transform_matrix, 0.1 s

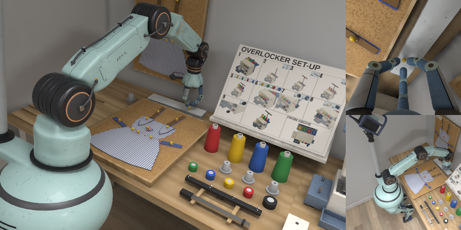R 619 -65 40, 0 1 -100, 100 -3 0, 18, tips 0 -17 147, 15 9 146, -15 9 146. Base. Camera -525 -574 668, 78 40 -49, 50 -86 9
matrix: 0.027 1.000 -0.003 0.619 1.000 -0.027 0.008 -0.065 0.008 -0.003 -1.000 0.040; gripper: 0.018; thumb: 0.000 -0.017 0.147; index: 0.015 0.009 0.146; middle: -0.015 0.009 0.146
base: 0.000 0.000 0.000

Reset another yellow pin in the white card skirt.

matrix: 0.027 1.000 -0.006 0.620 1.000 -0.027 0.000 -0.065 0.000 -0.006 -1.000 0.026; index: 0.015 0.009 0.147; middle: -0.016 0.009 0.146
